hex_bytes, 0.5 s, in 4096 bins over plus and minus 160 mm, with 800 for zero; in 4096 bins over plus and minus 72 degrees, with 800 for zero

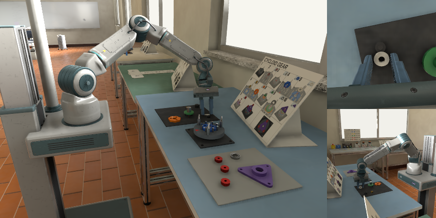R 205 420 1045, 6 95 -31, -99 1 -16, 31. Base. Camera 441, 0 36 93, 100 1 0

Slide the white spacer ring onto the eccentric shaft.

800800800800800800C67800800800
